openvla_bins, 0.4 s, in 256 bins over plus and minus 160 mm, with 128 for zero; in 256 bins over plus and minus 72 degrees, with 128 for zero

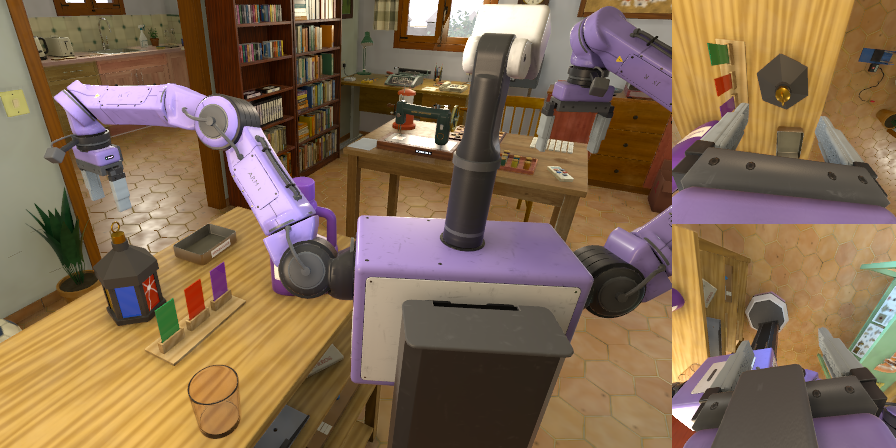R 479 -163 858, -1 88 48, 100 4 -6, 94. L -507 -56 928, 0 88 48, -84 -26 48, 94. Base. Camera 706, 1 -88 -47

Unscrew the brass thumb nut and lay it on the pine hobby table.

128 128 128 128 128 128 255 127 130 126 128 128 128 255 128 128 128
